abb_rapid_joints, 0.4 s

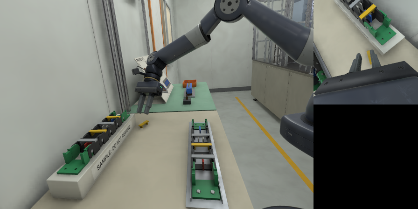R joints 35 60 53 40 68 82, 640 -241 949, 40 45 -80, 74 -67 -1, 28. Torso joints 523. Base. Camera 641 442 1179, -8 -95 -30, -99 12 -11
MoveAbsJ [34.8,59.9,53.0,40.1,68.1,81.9], vmax, fine, tool0;
g_MoveTo 27.8;
Set_torso [522.9];
Set_base [0.0,0.0,0.0];

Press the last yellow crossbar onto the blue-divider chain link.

MoveAbsJ [34.9,61.7,50.2,39.0,69.5,81.6], vmax, fine, tool0;
Set_base [0.0,0.1,0.0];
